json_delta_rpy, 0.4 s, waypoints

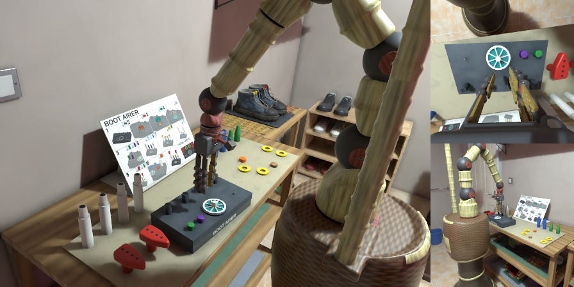R 434 110 149, 0 5 -100, 3 100 5, 36. Camera -84 816 741, 51 -73 -45, -80 -60 6

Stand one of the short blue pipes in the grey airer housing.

{"arm": {"position": {"x": 71.2, "y": -130.5, "z": 18.4}, "rotation": {"roll": -0.7, "pitch": 0.0, "yaw": 0.0}}}
